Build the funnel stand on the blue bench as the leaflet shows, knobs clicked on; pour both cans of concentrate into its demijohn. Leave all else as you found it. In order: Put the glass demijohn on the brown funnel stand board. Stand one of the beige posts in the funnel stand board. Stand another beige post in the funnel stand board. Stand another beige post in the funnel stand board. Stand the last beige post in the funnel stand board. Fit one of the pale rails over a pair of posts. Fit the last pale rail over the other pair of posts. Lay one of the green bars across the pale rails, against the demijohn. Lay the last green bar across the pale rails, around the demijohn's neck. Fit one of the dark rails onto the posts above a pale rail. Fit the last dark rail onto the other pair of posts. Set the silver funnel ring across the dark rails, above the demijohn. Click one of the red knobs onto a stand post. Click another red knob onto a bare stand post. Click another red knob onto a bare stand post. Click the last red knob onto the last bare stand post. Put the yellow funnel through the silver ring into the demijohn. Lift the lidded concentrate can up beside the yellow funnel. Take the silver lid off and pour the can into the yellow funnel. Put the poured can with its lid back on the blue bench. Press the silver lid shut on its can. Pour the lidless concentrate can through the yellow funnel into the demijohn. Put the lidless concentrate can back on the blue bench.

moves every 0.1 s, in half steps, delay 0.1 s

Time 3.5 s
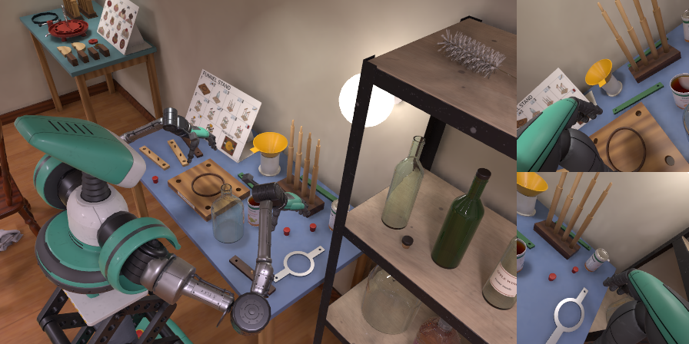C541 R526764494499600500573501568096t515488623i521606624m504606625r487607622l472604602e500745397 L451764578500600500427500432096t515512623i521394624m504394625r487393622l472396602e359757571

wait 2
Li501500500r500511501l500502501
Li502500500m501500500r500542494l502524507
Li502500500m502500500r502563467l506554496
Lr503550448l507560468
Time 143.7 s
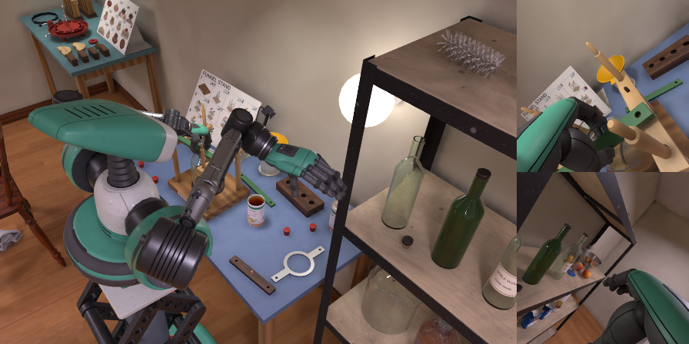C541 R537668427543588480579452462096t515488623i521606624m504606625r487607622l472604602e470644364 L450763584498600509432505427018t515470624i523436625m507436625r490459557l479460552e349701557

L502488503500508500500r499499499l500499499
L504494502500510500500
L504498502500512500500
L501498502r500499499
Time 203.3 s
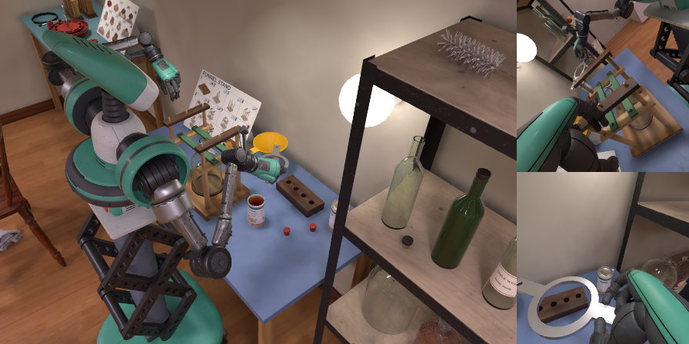C541 R513755547506586552600497494011t517528607i518564610m506545562r490543556l478541551e473760452 L416734634511599504431505572045t515483624i524423625m507423625r490460566l479460559e322697618

R455416566504466498500
R450418565504466498500
R446424564502466497500
R439430564501466498500
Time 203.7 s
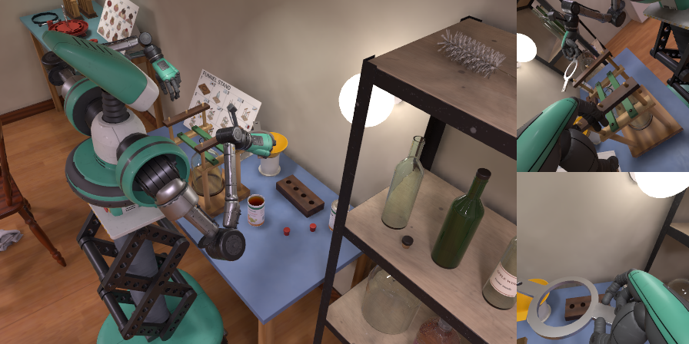C541 R503739560495585553598495517011t517528607i518564610m506545562r490543556l478541551e482758468 L416734634512599504431505572045t515483624i524423625m507423625r490460566l479460559e322697618

R430434562503466500500
R423440562503464500500
R417450560503464500500
R409464556503464500500
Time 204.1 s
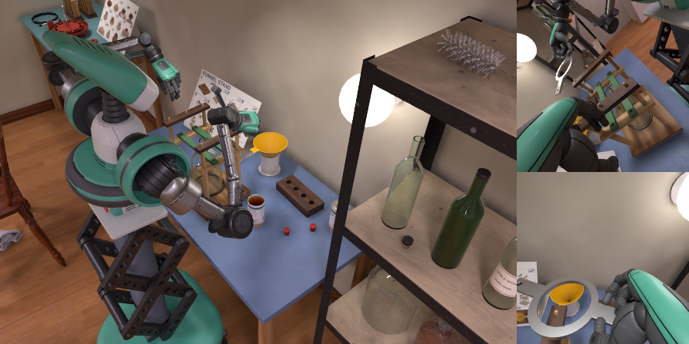C541 R485726574481584550590494543011t517528607i518564610m506545562r490543556l478541551e486754485 L416734634511599504431505572045t515483624i524423625m507423625r490460566l479460559e322697618

R404480553503466500500
R409498546502468501500e488496542
R418512538502470501500e487504523
R435526529502474501500
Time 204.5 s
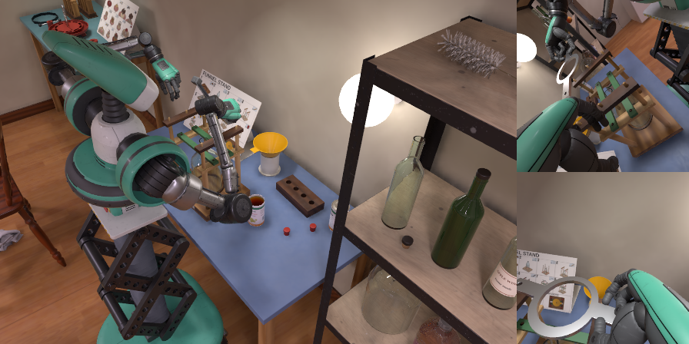C541 R468726582472584546580494560011t517528607i518564610m506545562r490543556l478541551e484753495 L416734635512599504431505572045t515483624i524423625m507423625r490460566l479460559e322697618

R453540519502478501500
R472544511502484501500
R486542505
R497530500
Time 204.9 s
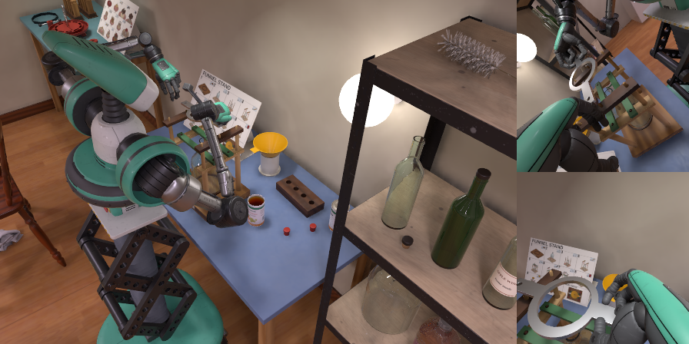C541 R461734585467584543572493569011t517528607i518564610m506545562r490543556l478541551e481756492 L416734634512599504431505572045t515483624i524423625m507423625r490460566l479460559e322697618

hold
hold
hold
hold
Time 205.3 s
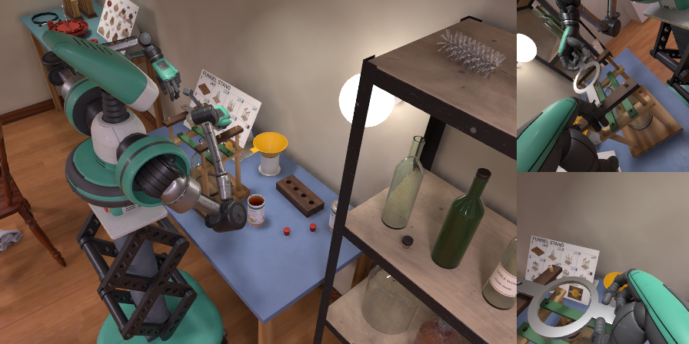C541 R461736585467584543572493569011t517528607i518564610m506545562r490543556l478541551e480757490 L416734634512599504431505572045t515483624i524423625m507423625r490460566l479460559e322697618

R501500498502500501500
R501504498503500502500t502516491i504481487
R501508498
R501510498505500504500
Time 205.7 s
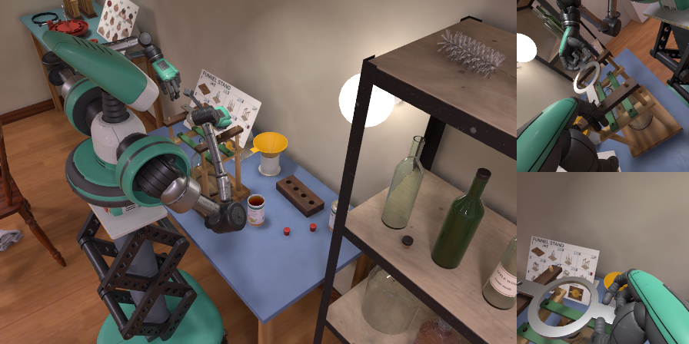C541 R461737585466583544572493569011t518528607i517564610m506545562r490543556l478541551e480758489 L416734634512599504431505572045t515483624i524423625m507423625r490460566l479460559e322697618

R501510498505500504500
R501510498505500504500
R501512498505502504500
R500512500505502504500
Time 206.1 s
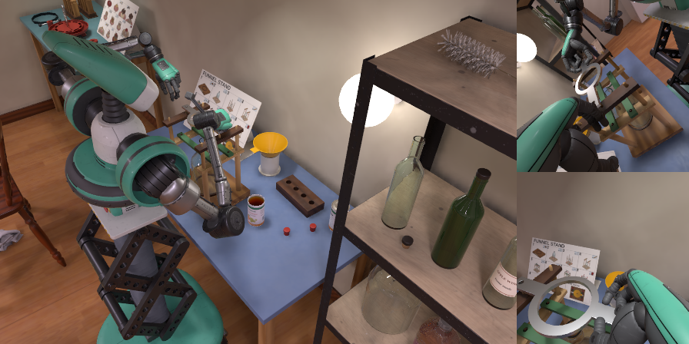C541 R461739585464581547573493568011t518528607i517564610m506545562r490543556l478541551e478760485 L416734634512599504431505572045t515483624i524423625m507423625r490460566l479460559e322697618

R501510498
R501510498503500502500
R501510498
R500512500
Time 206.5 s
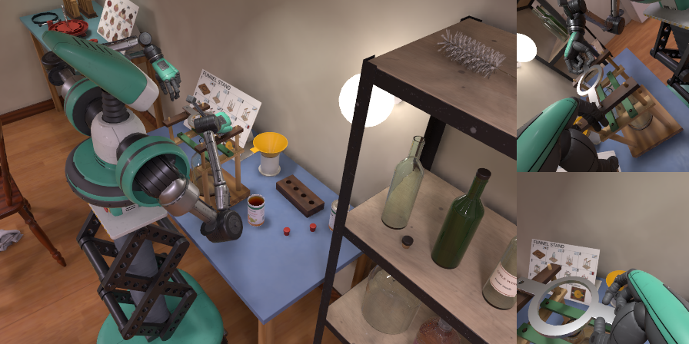C541 R461742585463580548573493568011t518528607i517564610m506545562r490543556l478541551e477761482 L416734634512599504431505572045t515483624i524423625m507423625r490460566l479460559e322697618

R500510500
R500512500
R500512500
R500512500
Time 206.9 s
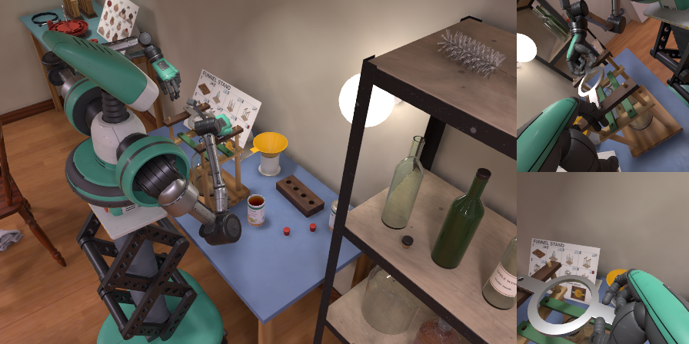C541 R461744585463579548573493568011t518528607i517564610m506545562r490543556l478541551e476762480 L416734634512599504431505572045t515483624i524423625m507423625r490460566l479460559e322697618

R498510499
R500498500
hold
hold
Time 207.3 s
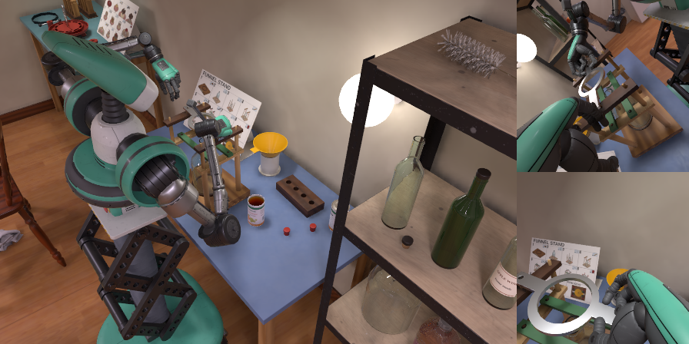C541 R462744585463579548573493568012t518528607i517564609m506545562r490543556l478541551e476762480 L416734634512599504431505572045t515483624i524423625m507423625r490460566l479460559e322697618

R500500500
hold
hold
hold
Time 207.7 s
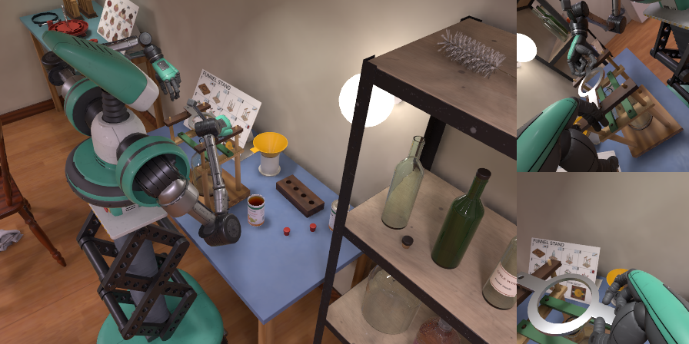C541 R461744585463579548573493568012t518528607i517564609m506545562r490543556l478541551e476762480 L416734634512599504431505572045t515483624i524423625m507423625r490460566l479460559e322697618

hold
R500492500498498499500
R500484500497496498500
R502480501494494495500
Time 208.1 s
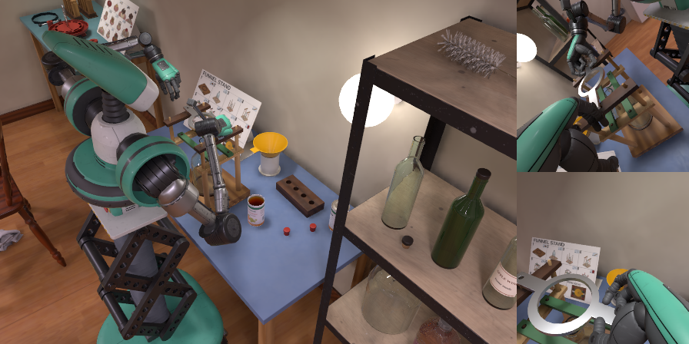C541 R461742585463581546572493569012t518528607i517564609m506545562r490543556l478541551e477762482 L416734634512599504431505572045t515483624i524423625m507423625r490460566l479460559e322697618

R502482504492494494500
R502488504494496495500
hold
hold
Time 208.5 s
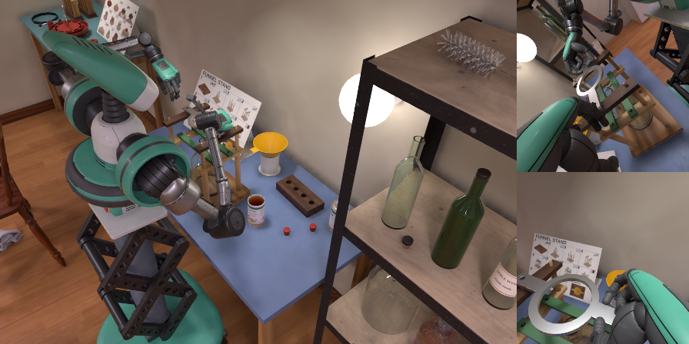C541 R462741586464583543570494571012t518528607i517564609m506545562r490543556l478541551e479759485 L416734635512599504431505572045t515483624i524423625m507423625r490460566l479460559e322697618

hold
hold
hold
R497502498502498501500t500516492
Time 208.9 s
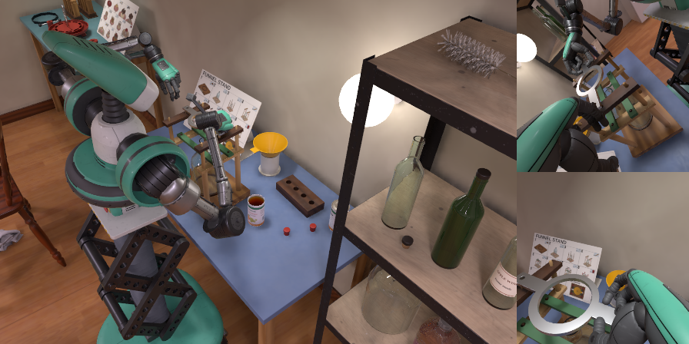C541 R462741586464583543570494571012t518528607i517564609m506545562r490543556l478541551e479759485 L416734634512599504431505572045t515483624i524423625m507423625r490460566l479460559e322697618

R496504495503496502500
R496506495
R498508499
R500510500
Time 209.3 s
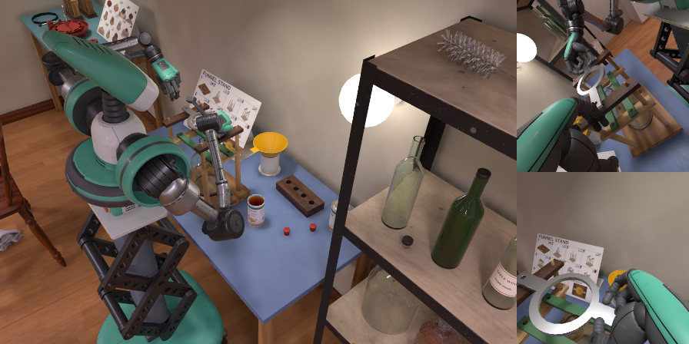C541 R461742585463582543569493572012t518527608i518563609m506545562r490543556l478541551e478760483 L416734634512599504431505572045t515483624i524423625m507423625r490460566l479460559e322697618

R500510500
R500510500
R500510500
R500512500
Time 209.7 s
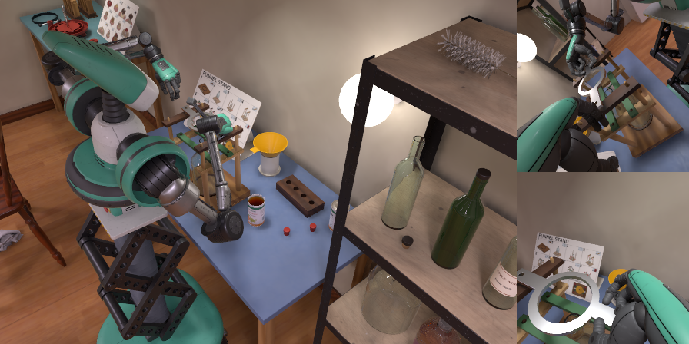C541 R461744585463582543569493572012t518527608i518563608m506545562r490543556l478541551e478761482 L416734634512599504431505572045t515483624i524423625m507423625r490460566l479460559e322697618

R498510499
R500498500
hold
hold
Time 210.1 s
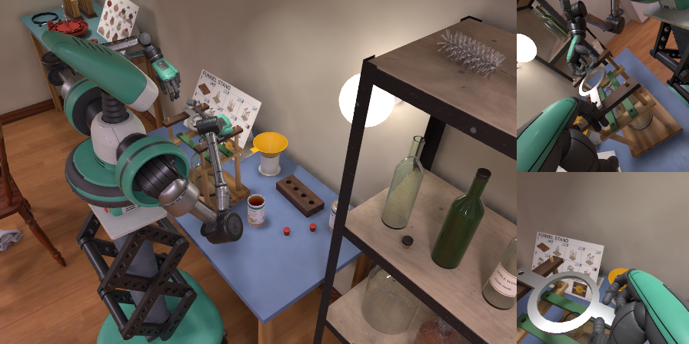C541 R461744585463582543569493572012t518527608i518563608m506545562r490543556l478541551e478761482 L416734634512599504431505572045t515483624i524423625m507423625r490460566l479460559e322697618

hold
hold
hold
Rt499517491
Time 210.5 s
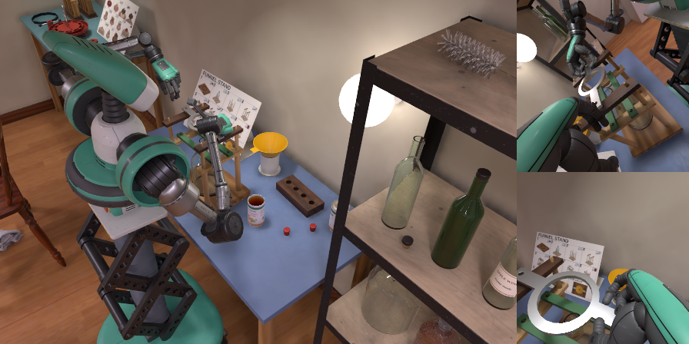C541 R461744585463582543569493572012t518527608i518563608m506545562r490543556l478541551e478761482 L416734634512599504431505572045t515483624i524423625m507423625r490460566l479460559e322697618

hold
R500496500
R498490499498500499500
R498484499494498498500
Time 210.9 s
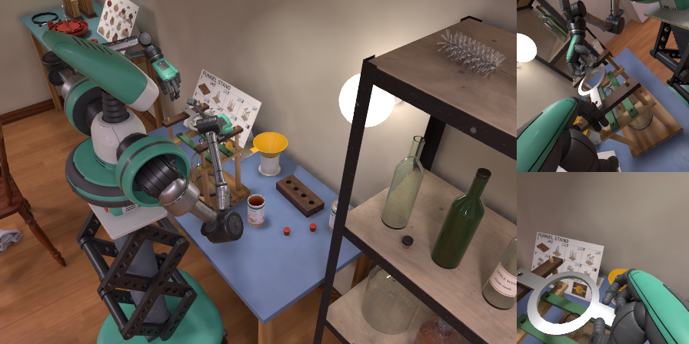C541 R461744585463582543569494572012t517527608i518563609m506545562r490543556l478541551e478761483 L416734634512599504431505572045t515483624i524423625m507423625r490460566l479460559e322697618

R500482500488496499500
R500482503488496499500
hold
hold
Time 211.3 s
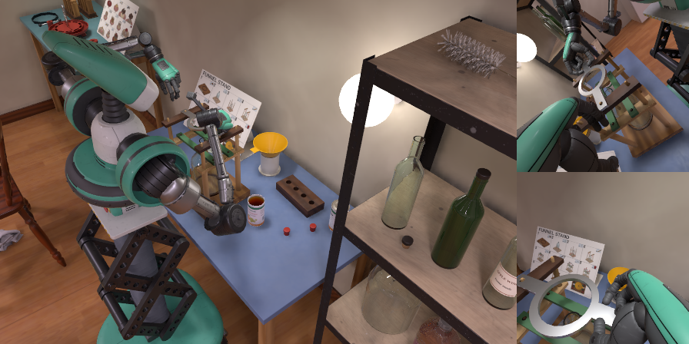C541 R461741585463585536567498574012t517527608i518563609m506545562r490543556l478541551e480758488 L416734635512599504431505572045t515483624i524423625m507423625r490460566l479460559e322697618

hold
R500498497
hold
R501500498500500503500
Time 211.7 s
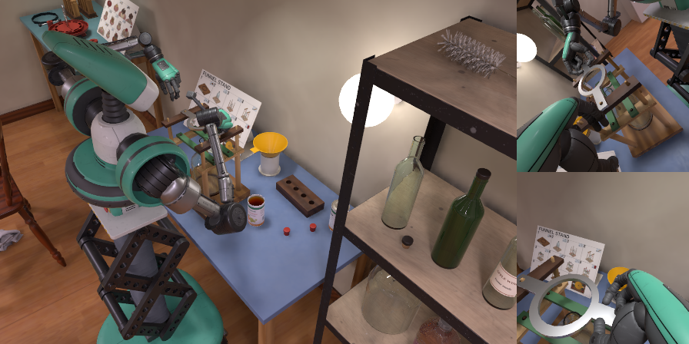C541 R461741585463585536567498574012t517527608i518563609m506545562r490543556l478541551e480758488 L416734634512599504431505572045t515483624i524423625m507423625r490460566l479460559e322697618

R501504498504502508500
R501506498506502512500
R501506498507502510500
R501508498506500509500
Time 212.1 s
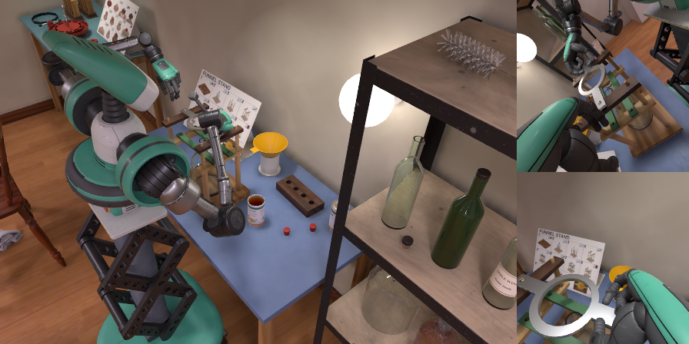C541 R461742585458582540568499573012t517527608i518563609m506545562r490543556l478541551e479760485 L416734634512599504431505572045t515483624i524423625m507423625r490460566l479460559e322697618

R500508500
R500508500
R500508500
R498510499
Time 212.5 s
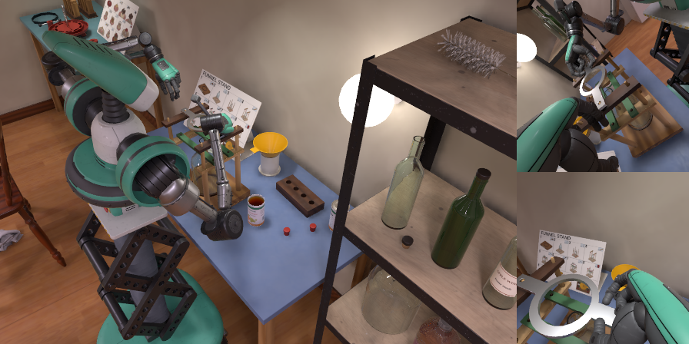C541 R461744585457581540568500573012t517527608i518563609m506545562r490543556l478541551e478761483 L416734634512599504431505572045t515483624i524423625m507423625r490460566l479460559e322697618

R498510499t501518489i504482489
R500506500
R500502500
hold
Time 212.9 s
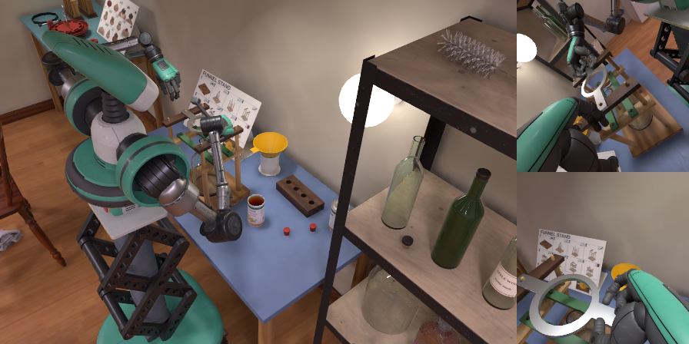C541 R461745585457581540568500573012t518527608i518563608m506545562r490543556l478541551e477761483 L416734634512599504431505572045t515483624i524423625m507423625r490460566l479460559e322697618

hold
hold
Rt500511494i502489494
Rt500502499i500498499
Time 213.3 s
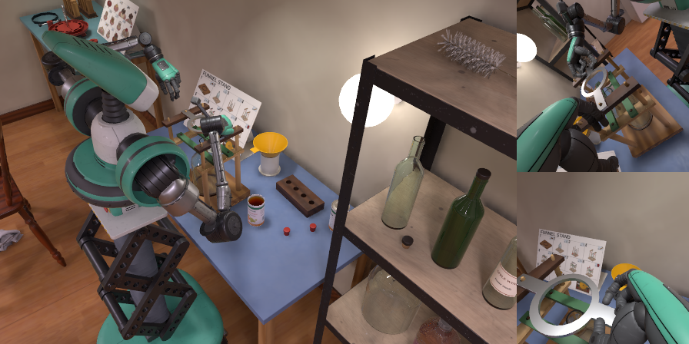C541 R461745585457581540568500573012t518527608i518563608m506545562r490543556l478541551e477761483 L416734634512599504431505572045t515483624i524423625m507423625r490460566l479460559e322697618

Rt500499500i500501500
Rt500498500i500502500
Rt500497500i500503500
R500500500500500500500t499497500i499503500
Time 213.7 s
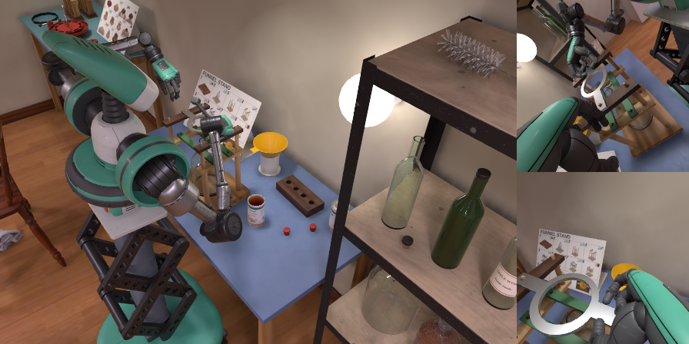C541 R461745585457581540568500573015t518525608i517566608m506545562r490543556l478541551e477761482 L416734634512599504431505572045t515483624i524423625m507423625r490460566l479460559e322697618

Rt499494500i499508500m500499503r500499502l500499501
Rm500499506r500498504l500499503
Rt499497499i499505499m500500507r500498507l501498506
Ri500502499m500500506l500500504
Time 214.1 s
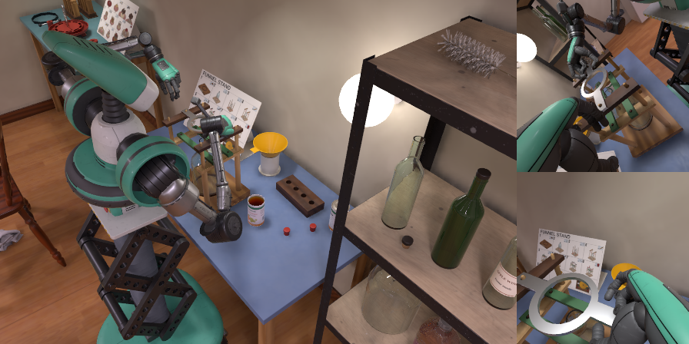C541 R461745585457581540568500573024t517520608i516573608m506544568r490541560l478540554e477761482 L416734634512599504431505572045t515483624i524423625m507423625r490460566l479460559e322697618

Rm500500506r500500505l500500502
Rr500500504l500500502
Rr500500505
Rr500500505
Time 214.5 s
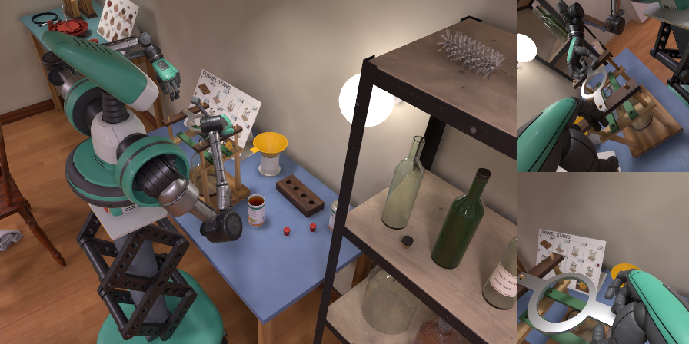C541 R461745585457581540568500573024t516520607i517574608m506544574r490540566l478540558e477761483 L416734634512599504431505572045t515483624i524423625m507423625r490460566l479460559e322697618

Rr500500504l501500502
hold
Rr500500502
R502498497 L498506499500502500500t500499500m500501500
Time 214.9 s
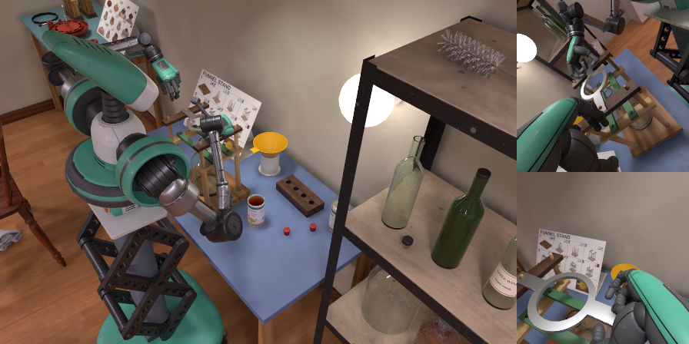C541 R461745585457581540568500573024t516520607i517574608m506544574r490540567l479539559e477761483 L416734634512599504431505572045t515483624i524423625m507423625r490460566l479460559e322697618

R510482490 L493524492499506502500t501493500i500503500m500503500r500500499l500500499
R520466480 L485548483499510504500t500498500i500501500m500501500r500499500l500501500
R533452467r500500499 L478570476500514507500t500493499i500504499m500504499r500500499l500500499
R542452454r500500498 L472586471500516507500t500502500i500500501m499500500r500500501l500500501
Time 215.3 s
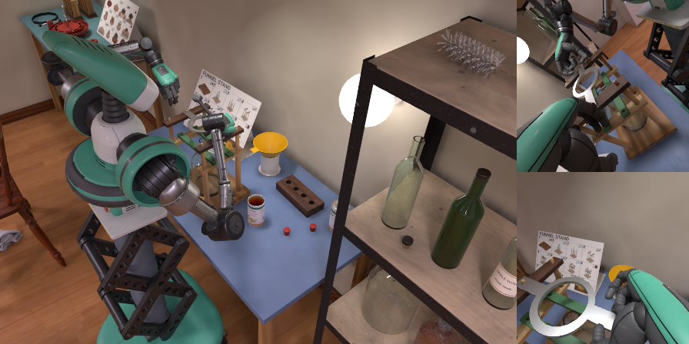C541 R466738580457581540568500573024t516520607i517574608m506544574r490540568l479540560e480759482 L412745631508600503437503577036t515478624i524426625m506426625r490460566l479461559e321697617

R555462438r500500498 L469594469498518506500i500499500m500499500
R563478427r500500498 L469596469498518506500t500504501
R566492420 L467596470498516506500
R566500417 L466596469499516504500
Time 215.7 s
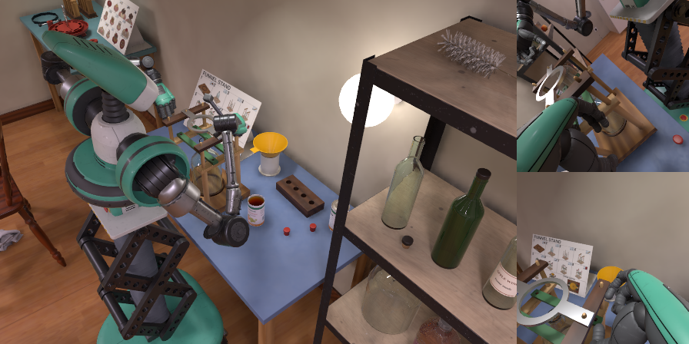C541 R477734568457581541568500573024t516520607i517574608m506544574r490540566l479540560e483758472 L407762626505600501445502584042t515481624i524425625m506424625r490460567l478461560e320696616

R562508416 L466596469499514504500
R559514417 L467596470499512504500
R554518416 L466596472499512504500
R549518422e465504438 L466596472500512503500
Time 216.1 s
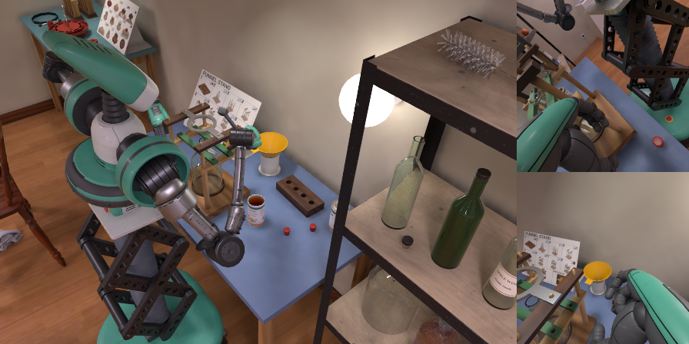C541 R489736550457580541568500573024t516520607i517574608m506544574r490540566l479540560e478758455 L400782620501600500453501588042t515482625i524425625m506424625r490460567l478461560e321698618

R537514438 L466598472500510503500
R523510460 L469598471499508502500
R512506481 L471596475500506500500
L477588480500506500500
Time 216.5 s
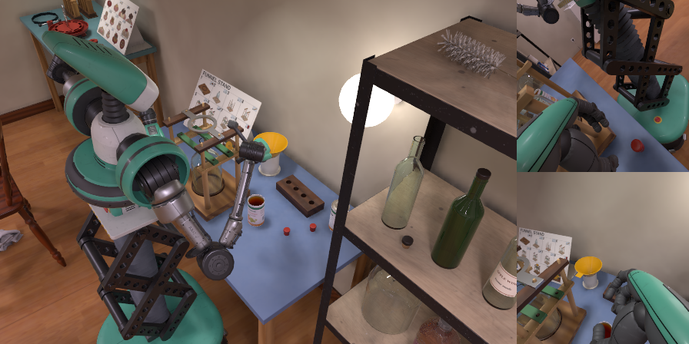C541 R495739541457580541568500573024t516520607i517574608m506544574r490540566l479540560e473759448 L393805614500600500459500591042t515482625i524425625m506424625r490460567l478461560e325702621

L483570487
L490548493500504500500
L497522498
hold
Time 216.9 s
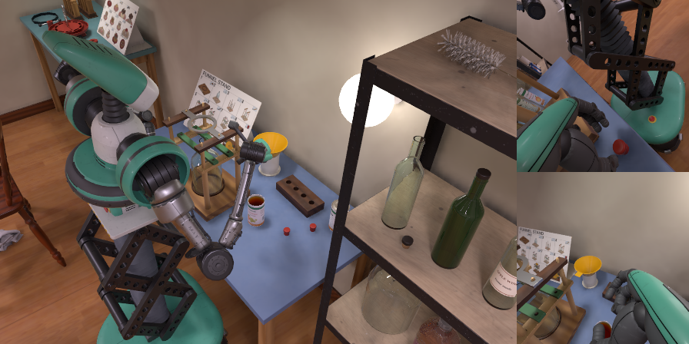C541 R495739541457581540568500573024t516520607i517574608m506544574r490540566l479540560e473759448 L391814613500600500461500592042t515482625i524425625m506424625r490460567l478461560e329707623

hold
L502514501
L504530501
L504542501
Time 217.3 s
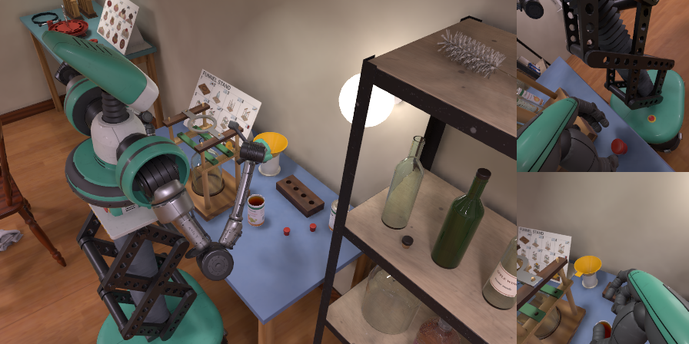C541 R495739541457581540568500573024t516520607i517574608m506544574r490540566l479540560e473759448 L392818613500600500461500592042t515482625i524425625m506424625r490460567l478461560e330708624

L503542502t500496500i500502500m500502500
L502538501t500490500i500508500m500508500
L500530500t500487499i500511500m500512500
Lt500489500i500511500m500512500
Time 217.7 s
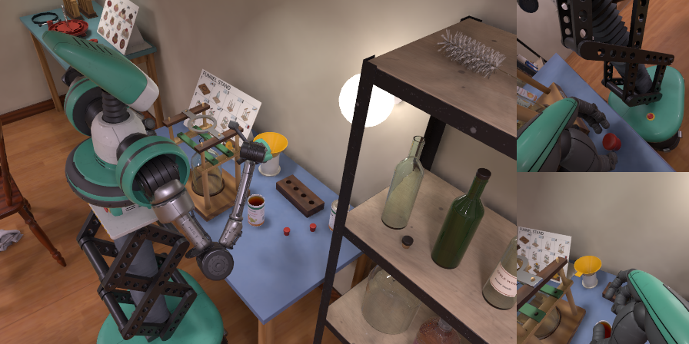C541 R495739541457581540568500573024t516520607i517574608m506544574r490540566l479540560e473759448 L392825613500600500461500592022t515471624i524434625m506434625r490460567l478461560e334713625

L500506500t500496500i500504500m500505500
Lt500503500i500502500m500499500
Lt501489496i499504498m499506497r500500498l501500499
L500500500t502477491i498510497m499511495r500500497l501500497
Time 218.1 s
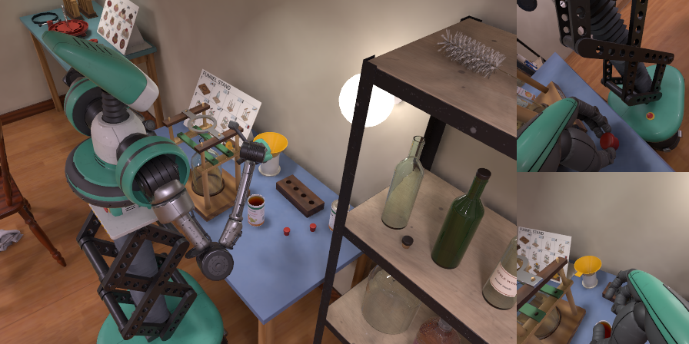C541 R495739541457581540568500573024t516520607i517574608m506544574r490540566l479540560e473759448 L392825613500600500461500592019t515470624i524436625m506436625r490460566l479461559e334713625

Lt503468486i498514495m499516493r500500497
Lt503470487i498515495r500500497l501500497
Lr500500497
Lr500500497l500500498
